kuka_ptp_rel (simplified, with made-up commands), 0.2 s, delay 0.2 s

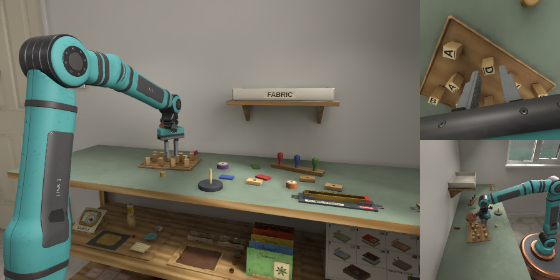R joints 8 8 101 0 71 -53, 717 -87 862, 0 0 -100, -71 70 0, 30. Base. Camera -366 -519 1163, 95 22 -20, 23 -97 -1

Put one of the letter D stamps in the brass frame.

PTP_REL {A1 -0.02, A2 0.02, A3 0.05, A4 -0.01, A5 -0.03, A6 0.13}
